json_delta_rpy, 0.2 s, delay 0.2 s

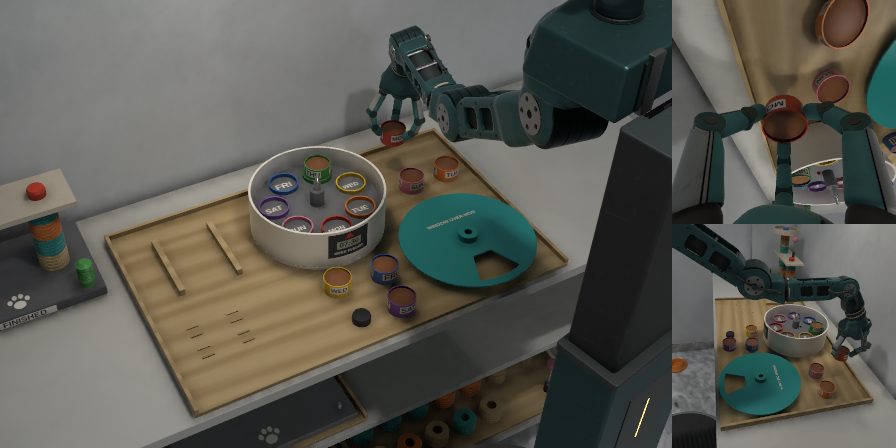R 640 -210 115, 1 14 -99, -67 74 10, 50, tips 0 -32 152, 29 17 152, -29 17 152. Base. Camera -566 960 1333, 57 -48 -67, -64 -77 0

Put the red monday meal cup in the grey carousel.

{"arm": {"grip": 0.24}}
